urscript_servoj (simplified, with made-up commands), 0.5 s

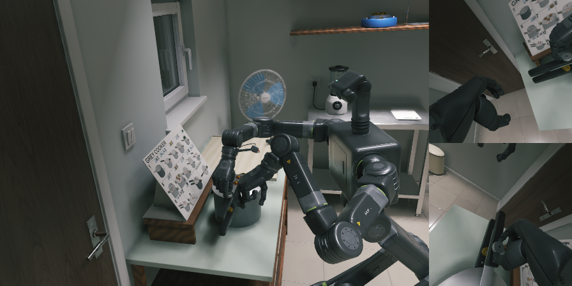R joints 95 23 -80 85 90 -64 0, 530 23 201, 0 -1 -100, 46 89 -1, 11, tips 14 28 124, 15 65 125, 7 43 71, -10 41 63, -21 40 57. L joints 78 49 -34 117 64 -113 47, 459 261 304, 0 0 -100, -100 -2 0, 44, tips 15 -17 124, 24 -76 125, 6 -77 126, -10 -41 66, -21 -39 60. Torso joints 258. Base. Camera 546 1216 911, 2 -93 -38, -100 1 -7
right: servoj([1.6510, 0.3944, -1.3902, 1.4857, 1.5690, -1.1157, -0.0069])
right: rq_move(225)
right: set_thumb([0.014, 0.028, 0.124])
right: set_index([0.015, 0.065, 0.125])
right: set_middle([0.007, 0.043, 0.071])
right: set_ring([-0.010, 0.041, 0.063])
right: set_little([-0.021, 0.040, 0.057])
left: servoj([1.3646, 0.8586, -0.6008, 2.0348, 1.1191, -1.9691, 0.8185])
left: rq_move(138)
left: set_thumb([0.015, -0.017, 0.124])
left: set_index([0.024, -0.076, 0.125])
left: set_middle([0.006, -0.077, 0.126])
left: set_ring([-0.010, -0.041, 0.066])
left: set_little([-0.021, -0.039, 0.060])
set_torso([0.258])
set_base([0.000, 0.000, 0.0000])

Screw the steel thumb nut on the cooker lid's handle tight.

right: servoj([1.8079, 0.2874, -1.5834, 1.6399, 1.1262, -1.3819, 1.2703])
right: rq_move(255)
right: set_thumb([0.018, 0.047, 0.119])
right: set_index([0.018, 0.050, 0.120])
right: set_middle([0.007, 0.043, 0.066])
right: set_ring([-0.010, 0.042, 0.057])
right: set_little([-0.021, 0.040, 0.052])
left: servoj([1.3676, 0.8573, -0.6010, 2.0314, 1.1189, -1.9703, 0.8167])
left: set_thumb([0.015, -0.018, 0.124])
left: set_middle([0.006, -0.076, 0.126])
left: set_little([-0.022, -0.039, 0.060])
set_torso([0.257])
set_base([0.000, 0.000, -0.0001])
